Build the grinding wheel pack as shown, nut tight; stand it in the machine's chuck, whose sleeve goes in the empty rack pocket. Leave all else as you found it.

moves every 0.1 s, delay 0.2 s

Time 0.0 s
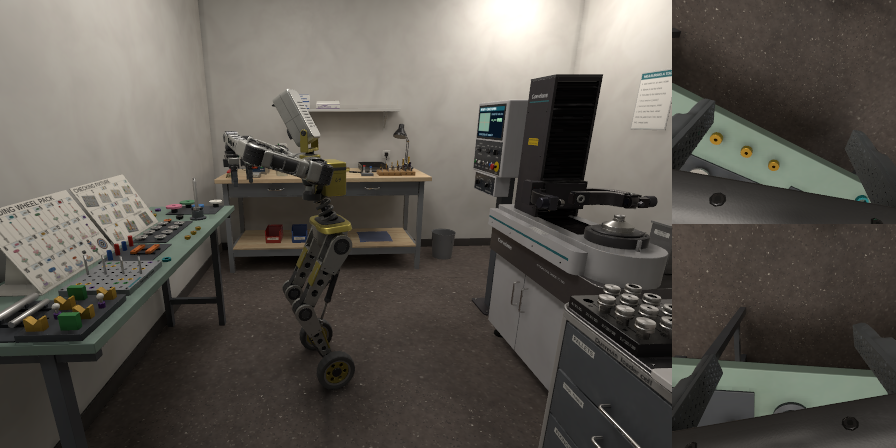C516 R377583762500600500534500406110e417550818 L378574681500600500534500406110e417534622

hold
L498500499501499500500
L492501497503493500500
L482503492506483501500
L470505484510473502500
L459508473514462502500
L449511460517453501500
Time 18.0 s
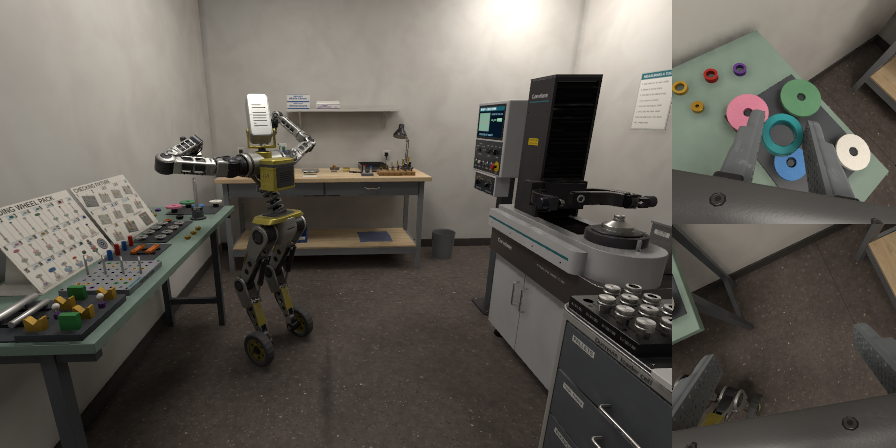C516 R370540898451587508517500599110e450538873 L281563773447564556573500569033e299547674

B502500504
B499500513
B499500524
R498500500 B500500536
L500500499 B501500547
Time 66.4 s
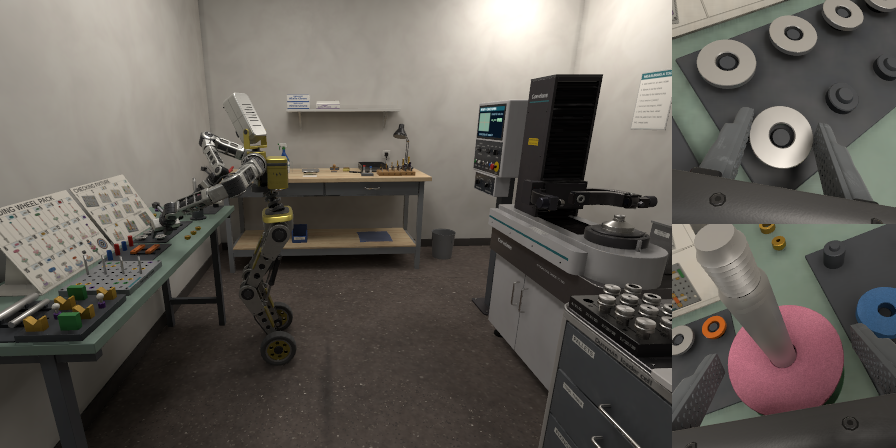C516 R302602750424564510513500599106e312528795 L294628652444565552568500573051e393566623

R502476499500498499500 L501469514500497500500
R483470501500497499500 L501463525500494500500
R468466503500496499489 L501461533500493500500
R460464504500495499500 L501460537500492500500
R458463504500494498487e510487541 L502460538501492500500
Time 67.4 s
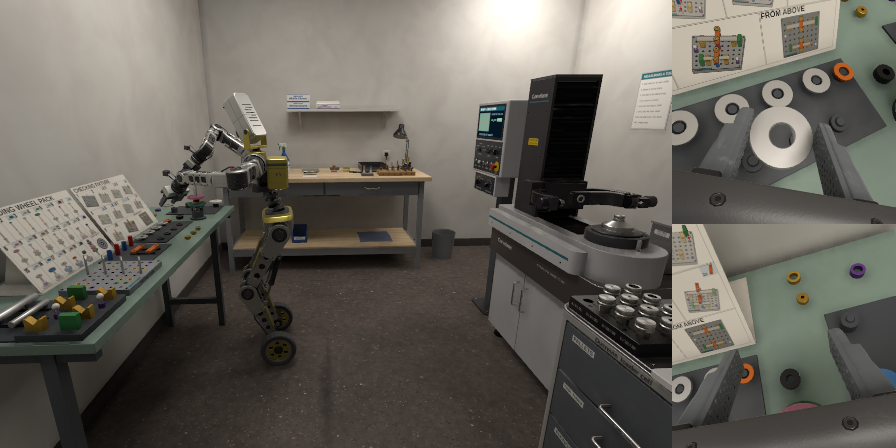C516 R279572752426567499499500600071e318518823 L296592679434565538551501586051e394559623

R460525504500494499494 L501461537501491500500e460491506
R460536504500494499500 L502461538501491500500e454486511
R460539504500495499500 L502461538500491500500
R461540503500495499500 L503465539500492500500
R461541503500494499500e490524497 L503472541500492500500
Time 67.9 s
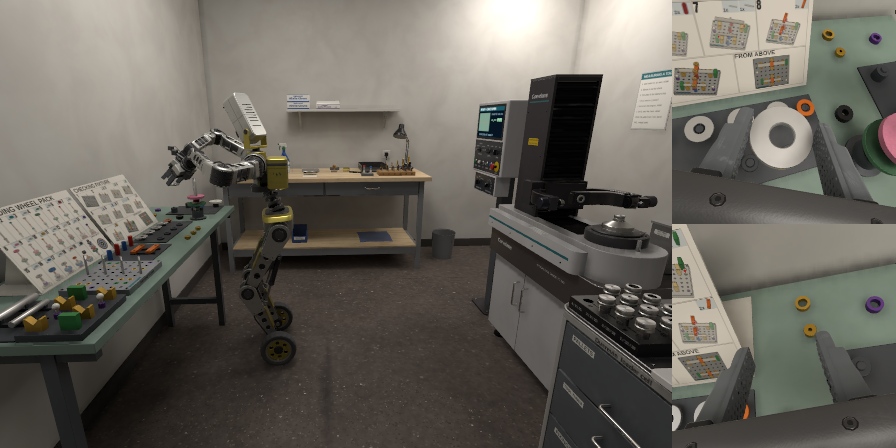C516 R255582754429570492488499599052e313528826 L298568701428564525534501594051e372552627

R461541503500494499500 L503487545501491500500
R462541503500494499500 L503501548501491500500
R462541503500494498500 L503511550500491499500
R461540503500494498500 L503514551500492500500e454483556
R462539503500495499500 L504515552500492500500
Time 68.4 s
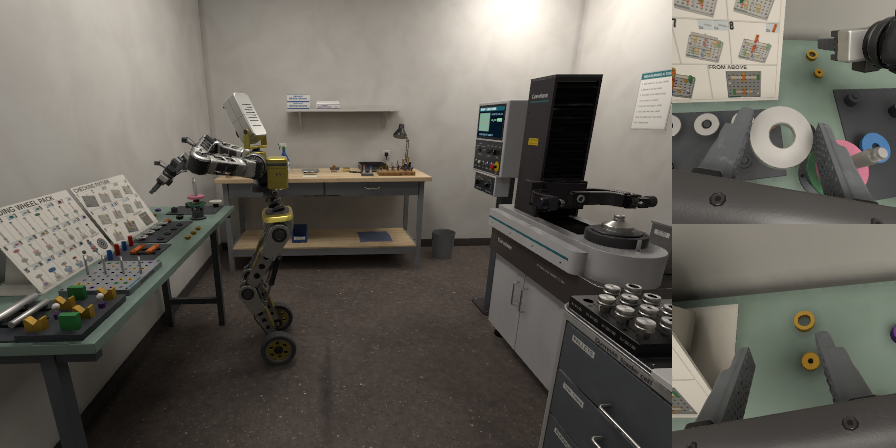C516 R236601756432572486479499598052e308542823 L299562723425564515520501598051e344541647

R465537503500495499500 L505515550500492500500
R473529501500496499500 L504515540500494500500
R483520500500497500500 L503513528501496500500
R493510498 L502509514501498500500
R498504499 L501505505
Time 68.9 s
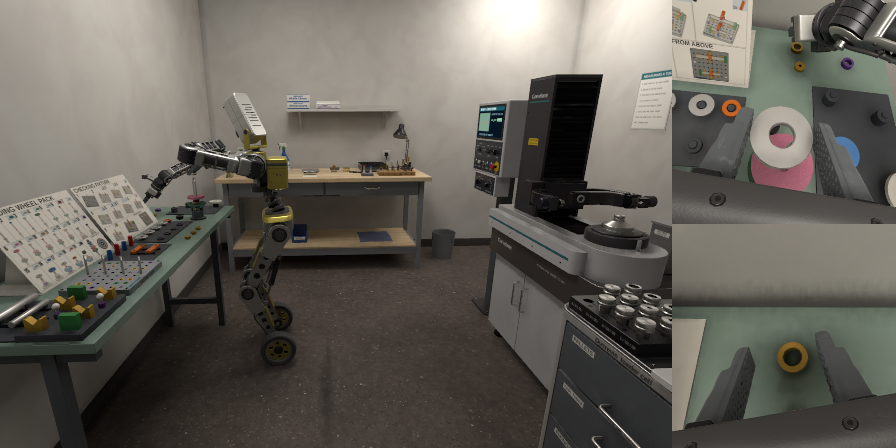C516 R217620758435573480471499596052e305556814 L302571748424564504506501600051e329537675

hold
hold
hold
hold
R501506499 L499503500
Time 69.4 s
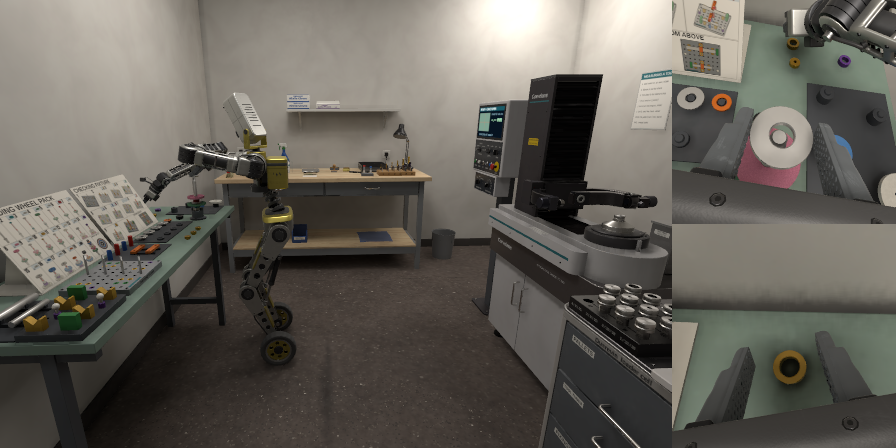C516 R216621758435573480470499595052e305557813 L302572750424564504506500600051e328538677

R501512499 L499507500500499499500
R500521499 L499515499
R500525500 L499523499500500500500
R501521500 L500533499
R501513500499500500500 L500540500
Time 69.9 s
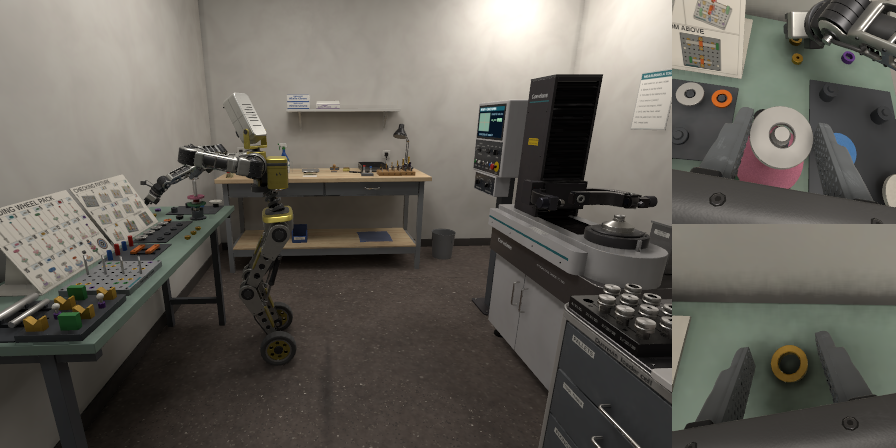C516 R217628758435573480470499595052e305562811 L301578749424565503505501600051e328541677

R500506500 L501542500
R500502500500500500460 L501538500e497517503
R500499499500500500460 L501525500
R500499500500500500467 L500513500500500500517
L500506500
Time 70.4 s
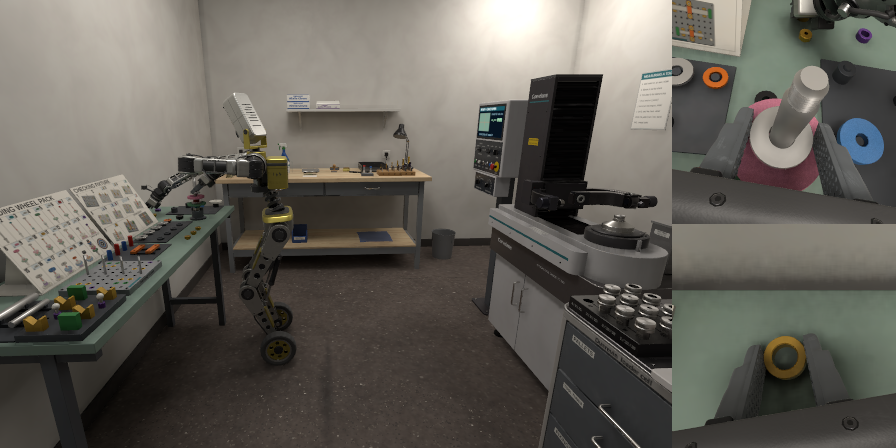C516 R217632758435573480470500595033e305564811 L302597749424565504505500600051e326551678

R500500500
hold
hold
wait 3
R500496500 L507496499
R501490500 L514492497
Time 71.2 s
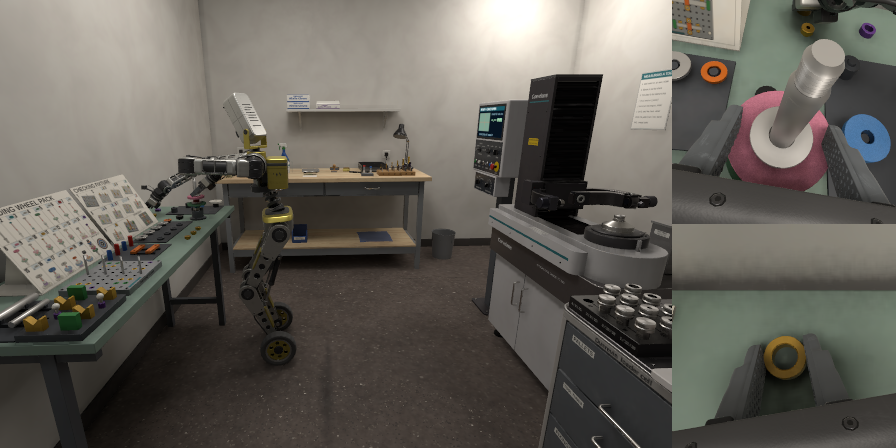C516 R217632758435573480470500595032e305564811 L302599749424565503505500600068e326552678

R507479499500501500500e499481508 L517490489500502500500
R516471499500502500500 L515490478500503500500
R528466498500504500500 L507493463500505500500
R537465497500506499500 L498498453500506500500
R541464496500507499500 L492502449500507500500e545499429
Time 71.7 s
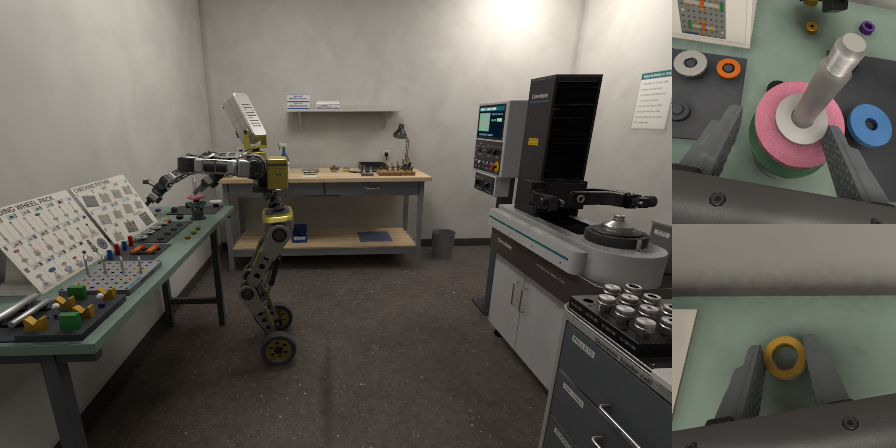C516 R226618757434573482474500597032e305554817 L308594737424565508511500599068e330549667

R543465495500507499500e507469513 L487505453500508499503e551501437
R544465496500507500500 L477512463500508500500e545506454
R543465497501507500500 L467520472500507500495e532511471
R543466497501507499500 L460526479500507500500
R543466496500507499500 L457528482500508500500
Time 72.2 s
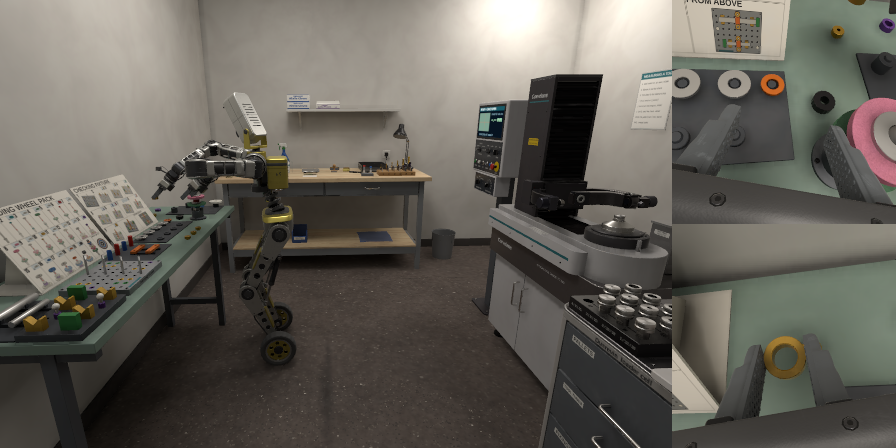C516 R248599755432573491486500599032e309538824 L296601717426565518524500597066e352552639

R543465496500507499500 L456530484500508500500
R543465496500507499500 L457528485500507500500e496508502
R544465496500507500500 L463524487500506500500e493504505
R544465496501507500500 L471518490500505501500e493503505
R545466496501507499500 L483511495
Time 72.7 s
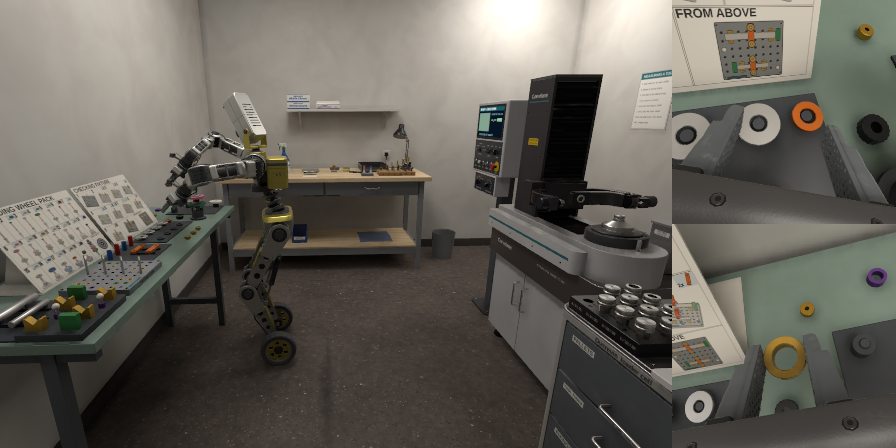C516 R271581753431573499499501600032e314525824 L274615709429565528537501593066e353557637

R546471495500507499500e513474487 L493505499
R549480495500507500500e512476483
R550490495500506500500e509481479
R542499496501505499500e506487480
R530504497501504499500
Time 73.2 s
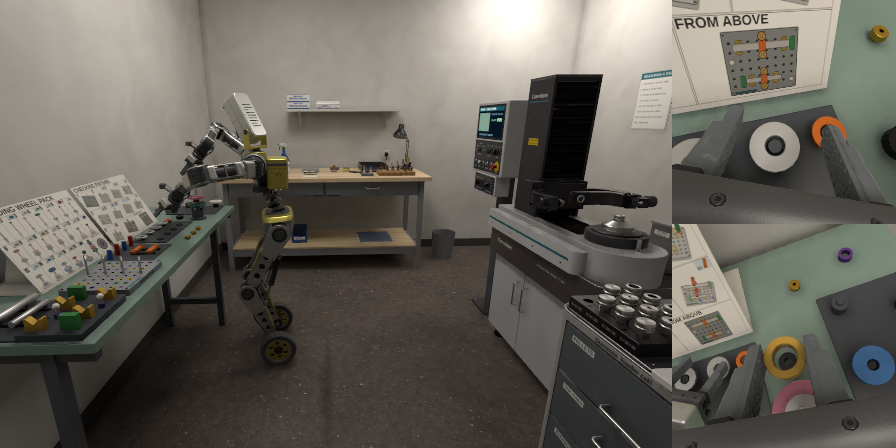C516 R296570750431572507510501599032e320513816 L271617708429564529538501592066e352558639

R516505498
R506504499
hold
hold
hold
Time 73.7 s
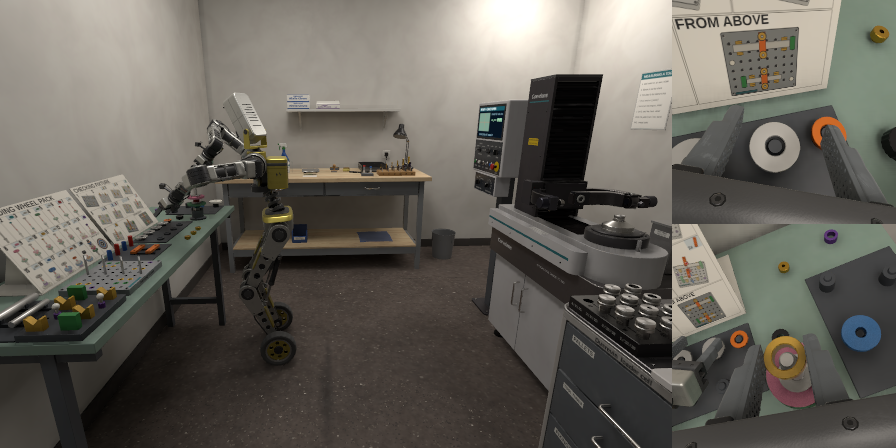C516 R302571750432573509513500599032e320511811 L271617708429565529538501592066e352558639

R500502499 L500506500
R499506499 L500513500500501499500
R499513500 L500520500
R499520500 L499524500
R500530500 L500521500
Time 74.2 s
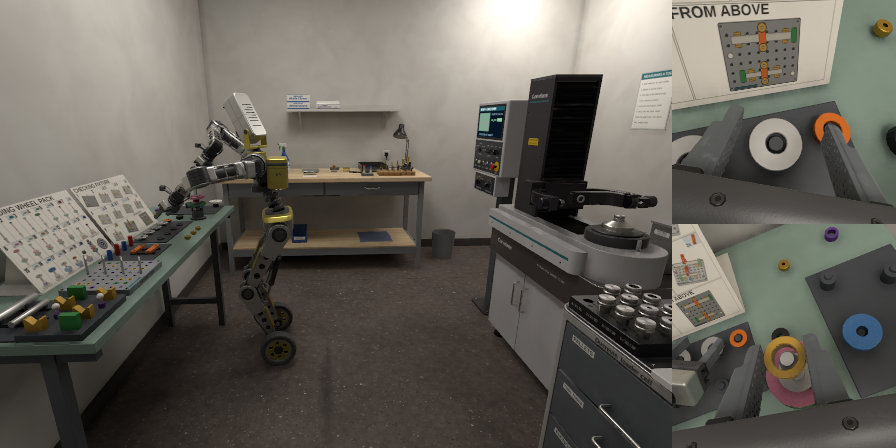C516 R302575750432573509513500599032e319512810 L271623708430565529539500592066e351561639

R500537500 L500513500
R500540500 L500506499
R500539500 L500502500500500500460
R501528500e494512489 L500500500500500500460
R501516500e497506494 L500500500500500500460
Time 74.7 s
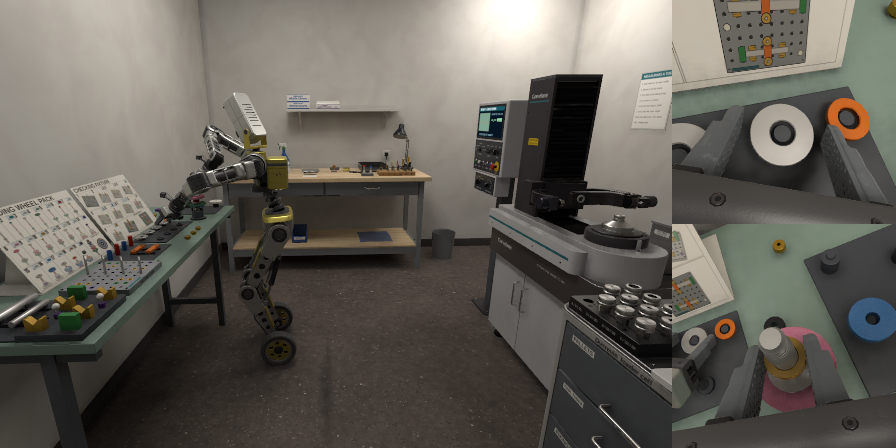C516 R302595750432573509513500599032e314521804 L271628708430565529539500592051e351565640

R500507500e499502498 L500500500500500501490
R500503500499500499518 L500500500500500500490
L500500500500500500490
R500499500500500500500
hold
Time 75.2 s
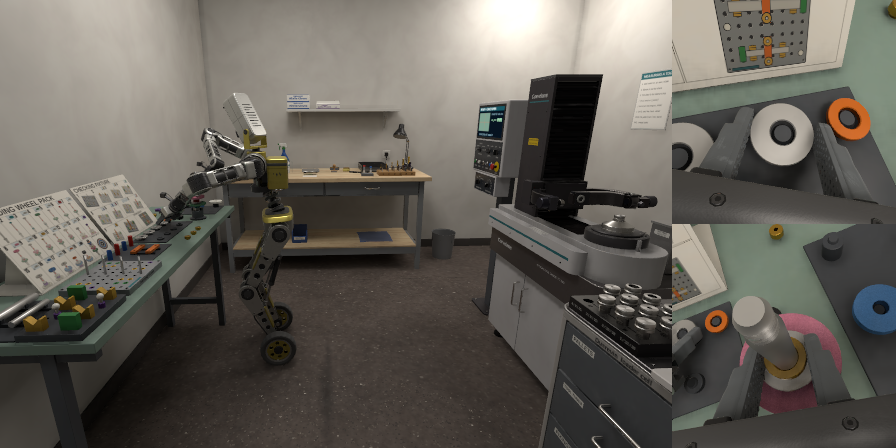C516 R302597750433573509513501599050e313523803 L271628708430565529539500592051e351566640

hold
hold
R507496499 L500495500e499494500
R514491499 L500489500e499491500
R520480502500498501500 L503477504500498500500e500485498
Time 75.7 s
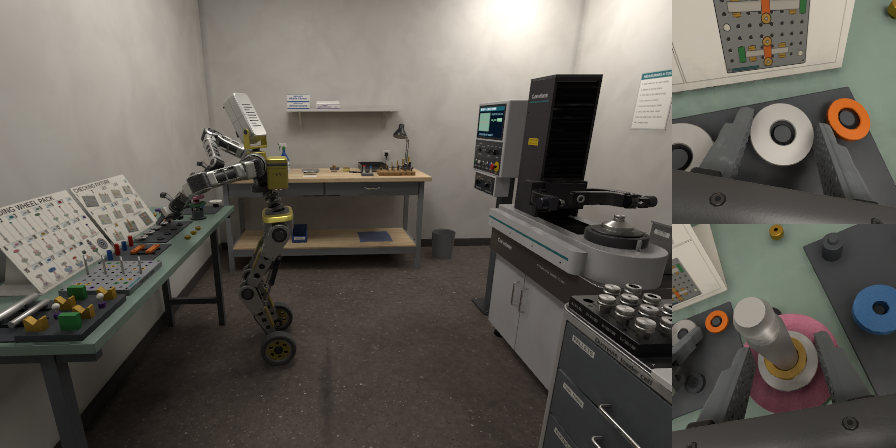C516 R304596749432573509513500599050e313522802 L271627708430565529539500592051e351565640

R522470506500496501500 L506467508500497500500e499481499
R519460512500494501500 L511459515500495500500
R514453516500492502500 L514454520500493500500
R510451519500491502500 L516452523500492500500e490478509
R506453521500490502500 L516452523500491500500e487475512
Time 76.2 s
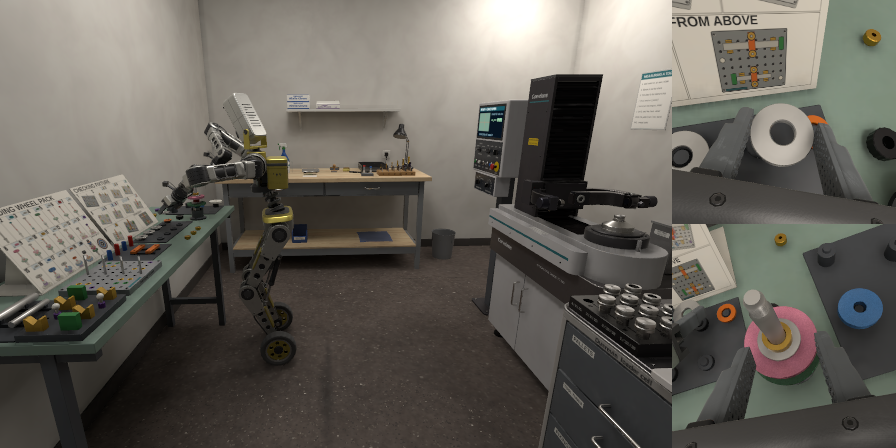C516 R313577754430571501502501600050e319513811 L276607715427565523531500595051e350556640

R496464525500490502500 L516453523500491500500e485473517
R484477531500491502500 L516454523500491499500e485472519
R472488535500491502500 L516452523500492499500e486469523
R464495537499490502500 L517453524500492500500e486469527
R462500539500490503500 L519460526500491500500e485469532
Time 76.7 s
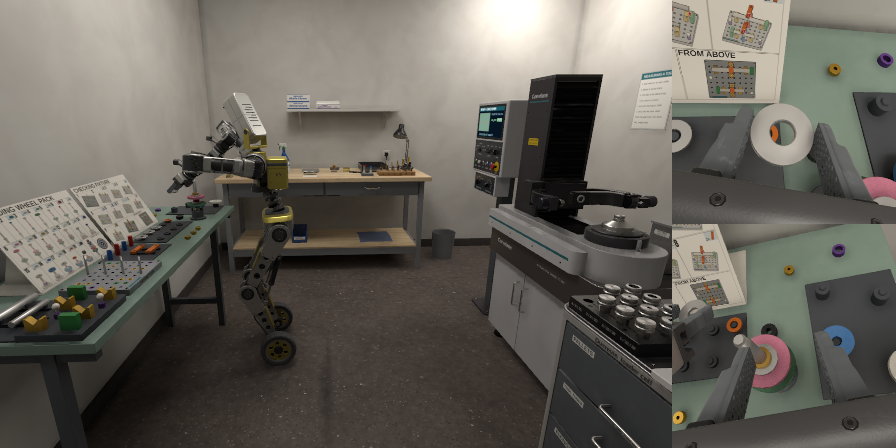C516 R308563768428569489486501599050e328516843 L284584726425565513517500599051e343541649

R462501541500491503500 L521468530500491500500
R463500540500491503500 L525481535499492500500
R463499539500491503500 L528493538499492500500
R468499533500492503500 L525501533500493500500
R476500526500494502500 L518504524500495500500
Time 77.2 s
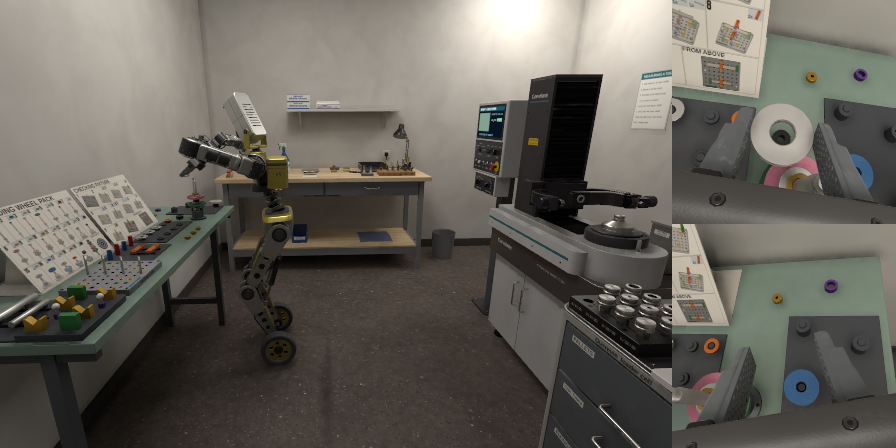C516 R286562791429565475468501595050e344540871 L299570745424565499500501600051e334528671

R487500514500496501500 L510505512
R495499505 L503504504
R499500500
hold
L500500500
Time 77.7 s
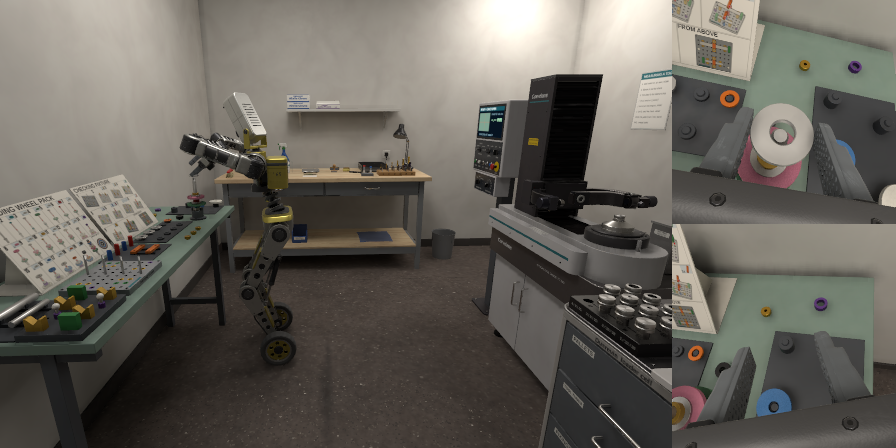C516 R281562796429564472463500593050e350546875 L302572749424565497497501600051e331527681

R500500500
hold
L500503500
L500506500
L500513500
L500521500e497507503
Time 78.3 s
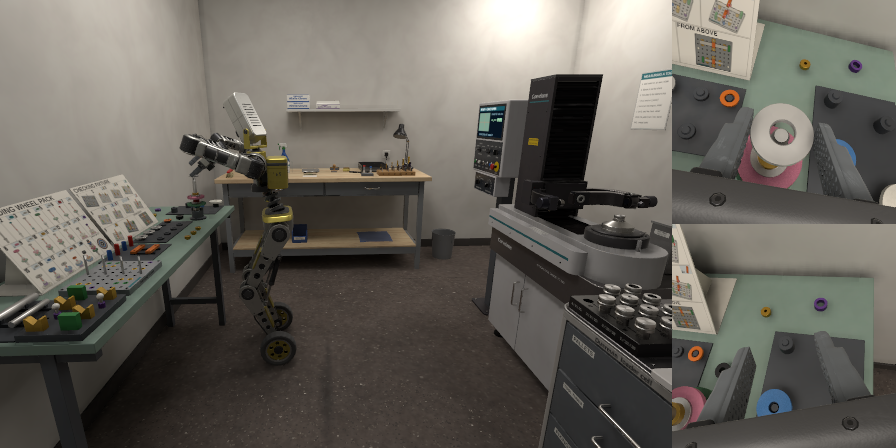C516 R281563796429564472463500593050e350546875 L302573749424565497497501600051e331528681

L500530500e495511506
L500536500
L500536500501500500500
L500532500
R500500500 L501521500
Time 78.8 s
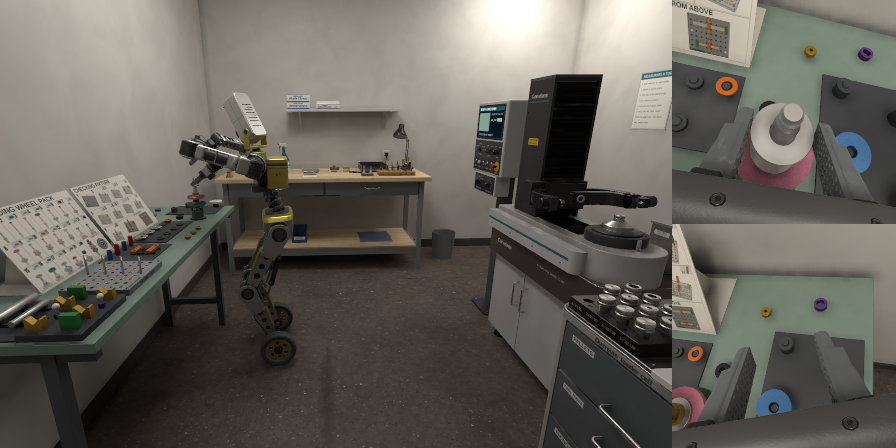C516 R281563796429564472463500593050e350546875 L302591749424565497497500600051e328535683

L501510500500500500517
L500503500
L500501500
hold
hold
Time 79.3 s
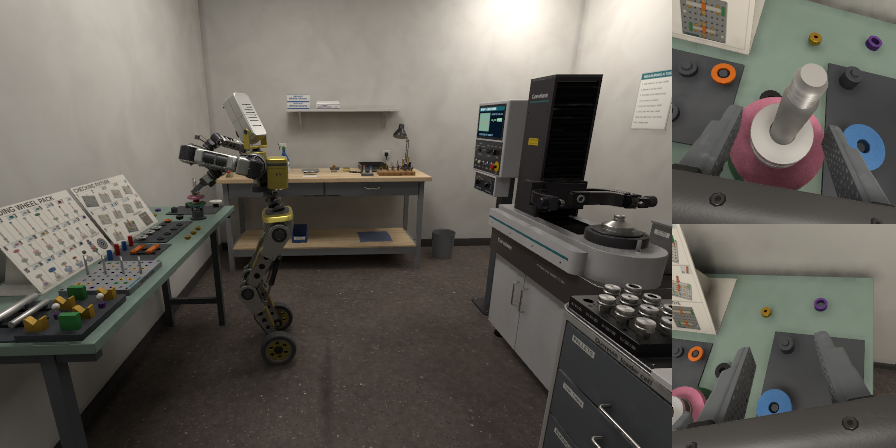C516 R281562796429564472463500593050e350546875 L302595749424565497497500600068e327538684

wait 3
R503507502500496500500 L507496500
R507515505500492500508 L515492499
R513525509500488500500 L522486493500501500500
R517532511500484500519 L524482483499502500500
R519536511500481500500 L516486471500503500500e513488468
R520537512500481500517 L503495463500504500500e518494452
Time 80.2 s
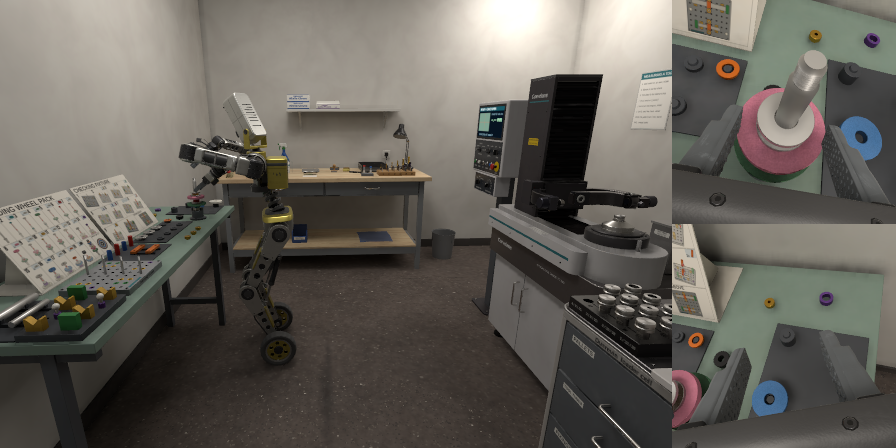C516 R286572800435565460448500585077e361554879 L310589746424565498498500600068e328535681

R520537512500481500500e540522504 L487508459500504500500e522506444
R520537512500480500500e535519501 L475518460500505500503e526514444
R519537513500480500500 L469523461500505500500
R520538514500480500500 L468523461500505500500
R521538514500481501500 L469523461500505500496
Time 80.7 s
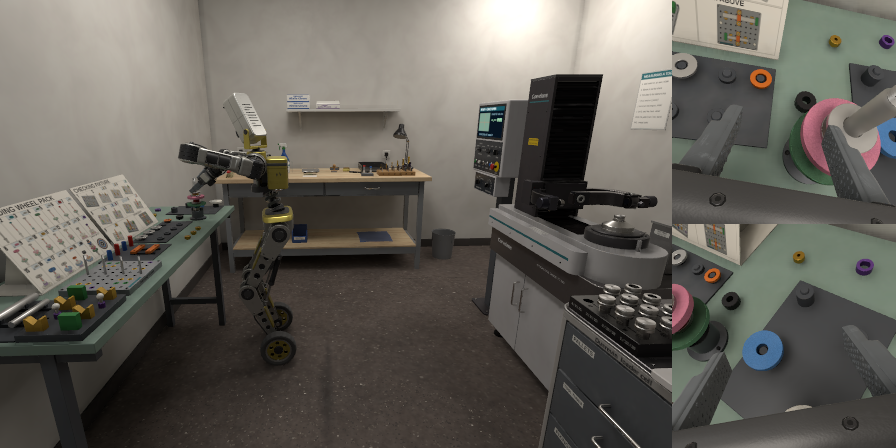C516 R297592806453564439421501562094e381565881 L303594725424565505506500600071e340539653

R520537513501481501500e513508498 L468523462500505500500
R518533512501483500500 L468523462500504500500
R515527510500485500500 L468523461500504500500e524511480
R510517506500491500500 L469524461500505500500e520509485
R504507503501496500500 L469522462500505501500e514507491
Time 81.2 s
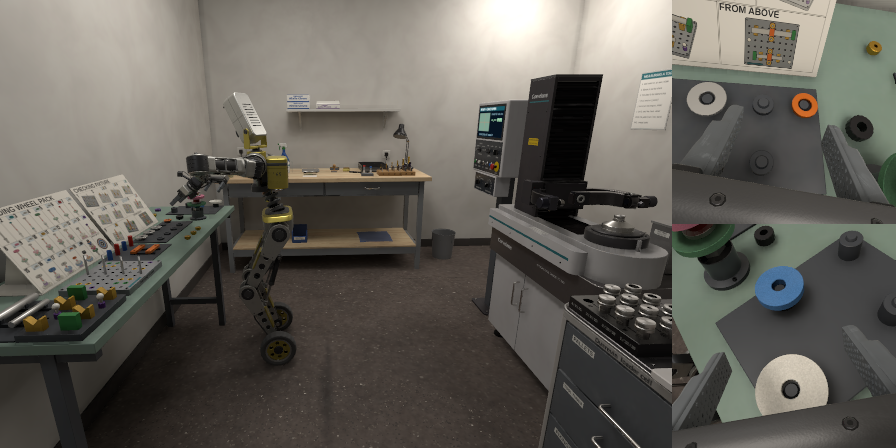C516 R306609812472564428407501536094e388568880 L287605707425565511514500599067e355548637

R501502501 L472520467500504501500e509508493
L477516473500503500500e506511495
L486510483500502500500e504511497
L494505492e503507498
Le500500500
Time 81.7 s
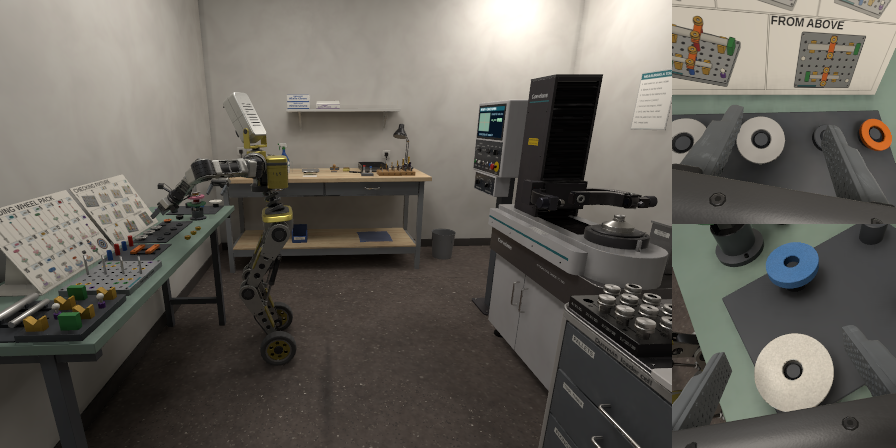C516 R308612813477564427405500531094e387569880 L272617689426565517522500598067e360553633

R500500500
hold
hold
R500506500 L500505501
R500512500 L500512501
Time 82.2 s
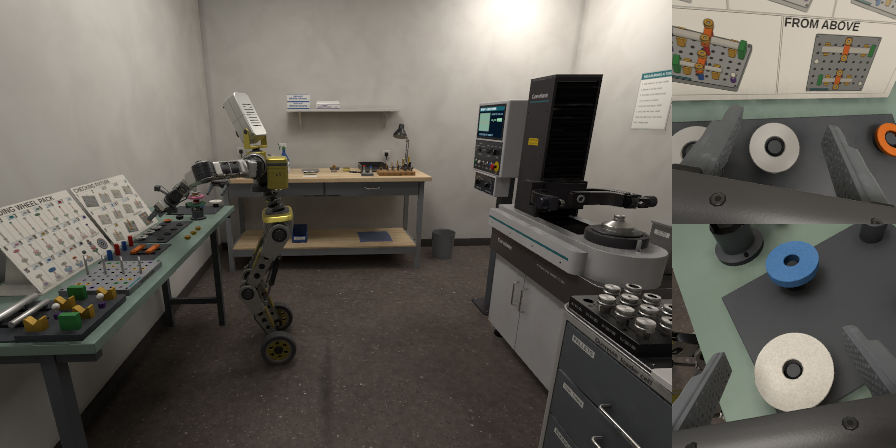C516 R308612813477564427405500531094e387568880 L272617689425565516522500598067e360553633

R500520500 L500521500
R500524500e492492502 L499524499500501500500
R499521500e490490502 L499520500
R499513500e491493501 L500513500
R500506501e496495501 L500506500e502509500
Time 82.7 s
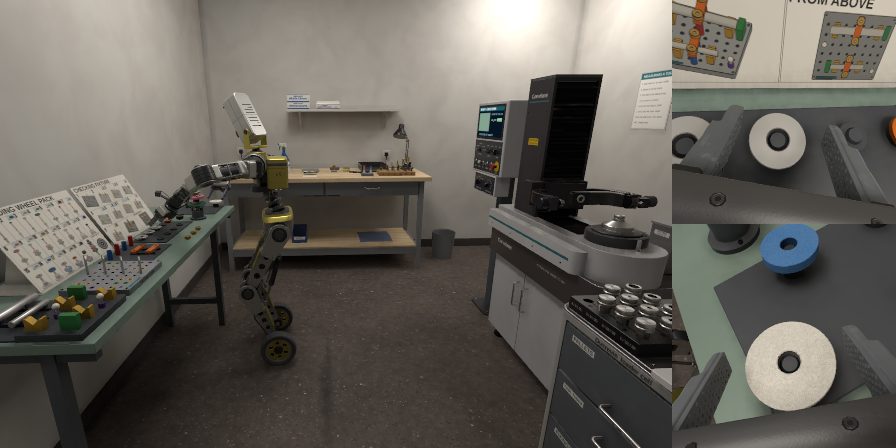C516 R308621813477564427405501531094e384566881 L272625689426565517523500597067e358559634

Re498496501 Le503508500
R500500500
hold
R500500499500499500500
R500500499500499500460 L500500500500500500460
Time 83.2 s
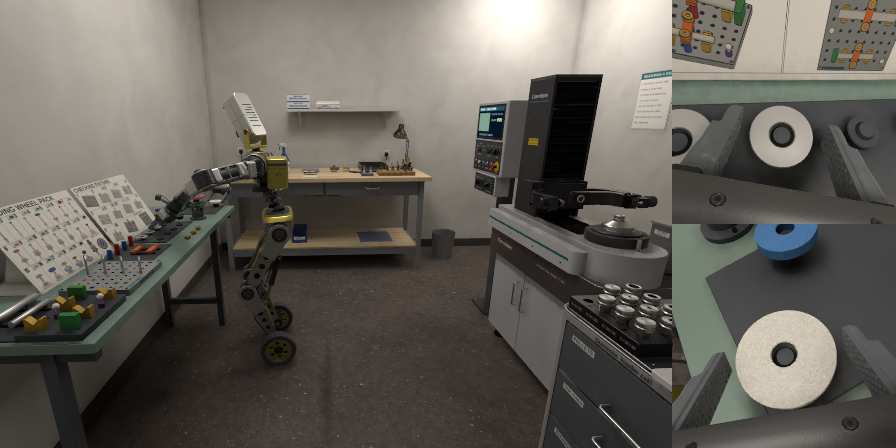C516 R308623813477564427405500531094e383564881 L271628689426565517523500597067e359561634

R500500500500500500460 L500500500500500500460
R500500501500500500460 L500500500500500500460
R500500500500500500490 L500500500500500500490
R500500500500500500490 L500500500500500500490
R500500500500500500490 L500500500500500500490
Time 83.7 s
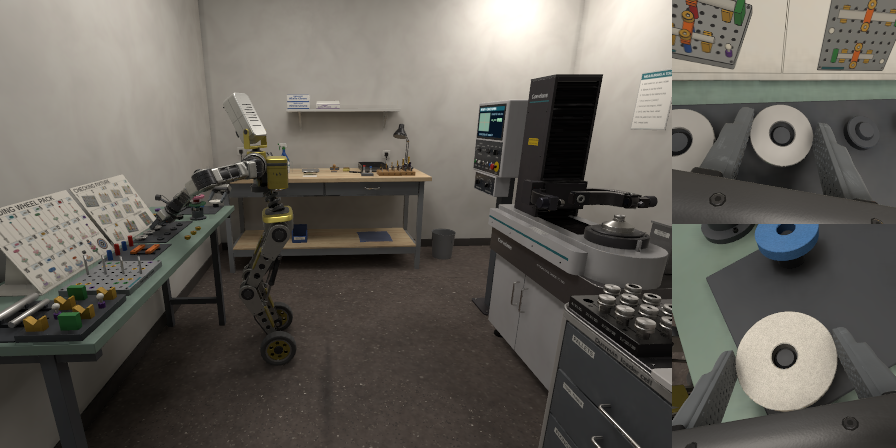C516 R308623813477564427405500530079e383564881 L271628689426565517523500597050e359561634

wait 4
R500496500
R500489500
R500476498500503500500
R499464496500506500500
R498453494500510500500e517502498
R498448491500513500500e516503498
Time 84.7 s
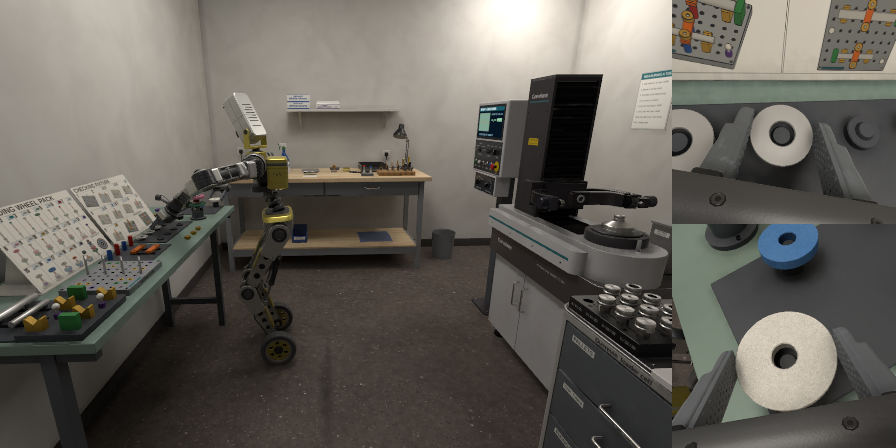C516 R308616813475564428406500533079e386564881 L271628689426565517523500597050e359561634

R497445490499514501500e509501498
R497445490499515500500e503499500
R497445490499515500500e496498501
R497445490499515500500e487496502
R497445490499515500500e478494503
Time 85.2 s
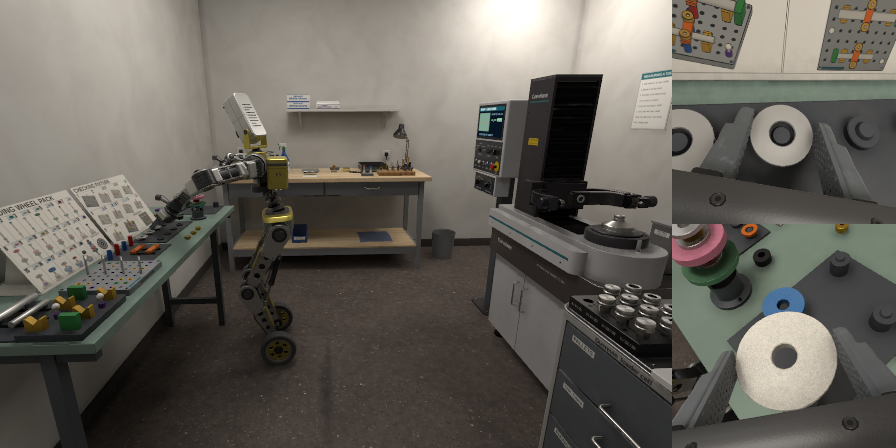C516 R306585808456564437418500557079e390564880 L271628689426565517523500597050e359561634

R498446490500515500500e468492503
R498445490500515500500
R497447489499516500500
R497457482499516499500
R497469472499515500500
